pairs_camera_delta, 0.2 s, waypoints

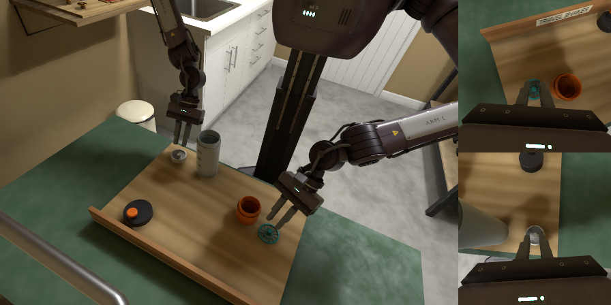R -162 -36 825, -24 94 26, -95 -28 14, 18. L 119 174 640, -51 80 32, -61 -60 51, 20. Base. Camera 644, 10 -70 -70

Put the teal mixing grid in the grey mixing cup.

R: position x=+0 y=+0 z=+0 | L: position x=+9 y=-2 z=+16 rotation rx=+0.9 ry=-5.6 rz=-5.7 | base forward=+0 left=+0 turn_left=+0.0
